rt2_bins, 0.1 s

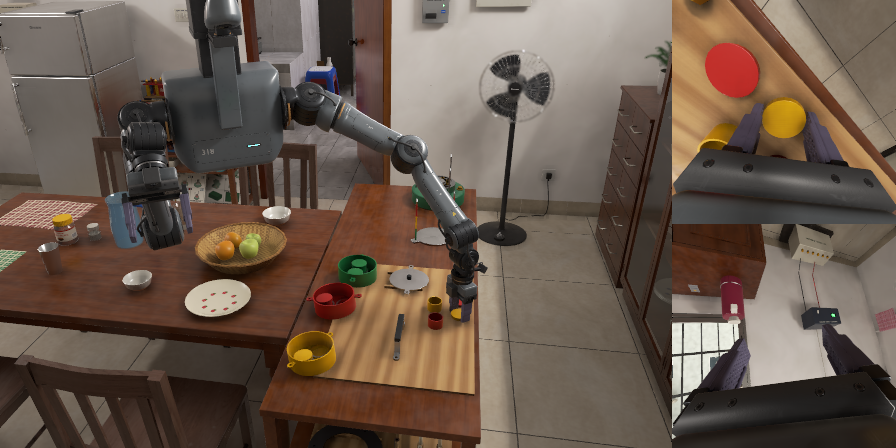R 674 -225 621, 78 0 -62, 0 100 0, 94. L 393 607 24, 0 0 -100, 99 11 0, 52. Base. Camera 1742 -196 1144, -85 26 -46, 31 95 -3

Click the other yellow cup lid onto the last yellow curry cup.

0 128 128 128 128 128 128 0 124 125 138 128 128 131 141 128 128 128
